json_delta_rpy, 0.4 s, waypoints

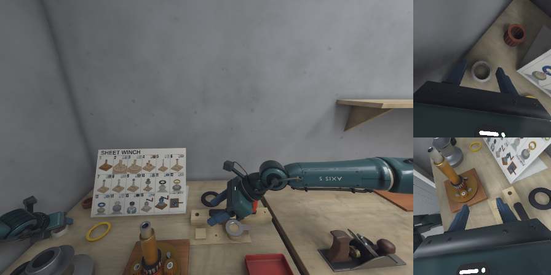R 419 -146 190, 32 64 -70, 89 -45 0, 62. L 673 414 32, 63 11 -77, 19 -98 1, 66. Base. Head -18 19. Camera 118 -28 543, 90 -28 -33, -30 -95 0

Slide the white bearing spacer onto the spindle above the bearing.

{"right": {"position": {"x": 0.0, "y": -0.3, "z": -0.7}}, "left": {"position": {"x": -0.1, "y": -1.2, "z": -12.8}, "rotation": {"roll": 0.0, "pitch": -0.1, "yaw": -0.1}}, "base": {"forward": 0.0, "left": -0.1, "turn_left": 0.0}}
